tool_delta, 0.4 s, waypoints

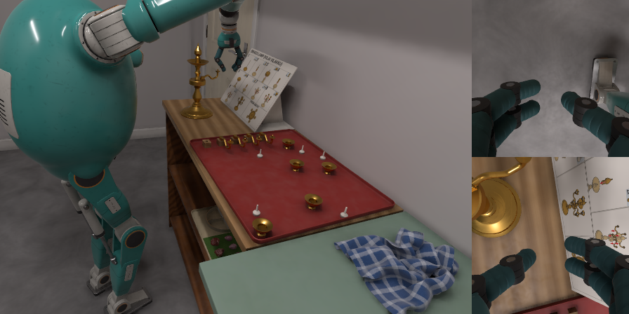R -6 268 1265, 7 96 25, 95 -14 27, 28, tips 0 -23 146, 12 22 147, -12 22 146. L -602 887 1284, 0 100 1, 70 0 -71, 20, tips 0 19 146, 12 -18 147, -12 -18 147. Base. Camera 1314, 4 48 88, 100 -8 0

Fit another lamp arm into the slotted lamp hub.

R436484508514509432498t500501500i500499500m500499500 L501500500500500500501t500500500i500500500m500500500 B500500500
